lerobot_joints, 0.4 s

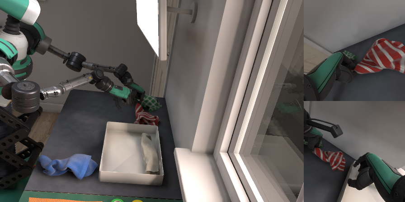R joints 91 51 -83 106 42 -56 65, 636 -136 137, 25 12 -96, 96 6 26, 28, tips 15 17 124, 15 76 126, 7 44 74, -10 40 66, -21 39 59. L joints 70 11 -52 65 19 -78 60, 701 72 47, 3 -7 -100, -94 -33 0, 0, tips 9 -43 122, 18 -51 124, 7 -45 63, -10 -43 56, -22 -42 51. Torso joints 186. Base. Camera 620 -1410 808, 10 89 -44, 99 -4 13
{"right_j1.pos": 90.9, "right_j2.pos": 50.9, "right_j3.pos": -82.6, "right_j4.pos": 105.5, "right_j5.pos": 41.6, "right_j6.pos": -56.1, "right_j7.pos": 64.6, "right_grip.pos": 29, "right_thumb_x.pos": 14.6, "right_thumb_y.pos": 16.9, "right_thumb_z.pos": 124.3, "right_index_x.pos": 15.1, "right_index_y.pos": 76.2, "right_index_z.pos": 125.6, "right_middle_x.pos": 6.6, "right_middle_y.pos": 43.6, "right_middle_z.pos": 73.9, "right_ring_x.pos": -9.7, "right_ring_y.pos": 40.0, "right_ring_z.pos": 66.0, "right_little_x.pos": -21.3, "right_little_y.pos": 39.0, "right_little_z.pos": 59.4, "left_j1.pos": 70.4, "left_j2.pos": 11.1, "left_j3.pos": -51.7, "left_j4.pos": 65.3, "left_j5.pos": 19.0, "left_j6.pos": -78.5, "left_j7.pos": 60.3, "left_grip.pos": 0, "left_thumb_x.pos": 9.4, "left_thumb_y.pos": -42.8, "left_thumb_z.pos": 121.9, "left_index_x.pos": 17.8, "left_index_y.pos": -50.8, "left_index_z.pos": 124.0, "left_middle_x.pos": 6.5, "left_middle_y.pos": -44.8, "left_middle_z.pos": 62.8, "left_ring_x.pos": -10.0, "left_ring_y.pos": -43.2, "left_ring_z.pos": 55.9, "left_little_x.pos": -21.9, "left_little_y.pos": -42.0, "left_little_z.pos": 50.7, "t1.pos": 185.7, "forward.pos": 0.0, "left.pos": 0.0, "turn_left.pos": 0.0}

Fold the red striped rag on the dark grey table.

{"right_j1.pos": 90.2, "right_j2.pos": 54.7, "right_j3.pos": -82.0, "right_j4.pos": 108.7, "right_j5.pos": 46.6, "right_j6.pos": -52.7, "right_j7.pos": 60.2, "right_grip.pos": 29, "right_thumb_x.pos": 14.8, "right_thumb_y.pos": 17.4, "right_thumb_z.pos": 124.3, "right_index_x.pos": 15.1, "right_index_y.pos": 76.3, "right_index_z.pos": 125.6, "right_middle_x.pos": 6.5, "right_middle_y.pos": 43.6, "right_middle_z.pos": 73.3, "right_ring_x.pos": -9.7, "right_ring_y.pos": 40.0, "right_ring_z.pos": 65.8, "right_little_x.pos": -21.2, "right_little_y.pos": 39.0, "right_little_z.pos": 59.5, "left_j1.pos": 70.4, "left_j2.pos": 14.8, "left_j3.pos": -50.0, "left_j4.pos": 75.5, "left_j5.pos": 20.3, "left_j6.pos": -82.9, "left_j7.pos": 58.0, "left_grip.pos": 0, "left_thumb_x.pos": 17.5, "left_thumb_y.pos": -57.1, "left_thumb_z.pos": 116.4, "left_index_x.pos": 20.2, "left_index_y.pos": -35.4, "left_index_z.pos": 116.7, "left_middle_x.pos": 6.5, "left_middle_y.pos": -44.5, "left_middle_z.pos": 63.4, "left_ring_x.pos": -10.3, "left_ring_y.pos": -42.6, "left_ring_z.pos": 56.2, "left_little_x.pos": -21.3, "left_little_y.pos": -41.3, "left_little_z.pos": 51.2, "t1.pos": 185.7, "forward.pos": 0.0, "left.pos": 0.1, "turn_left.pos": 0.0}
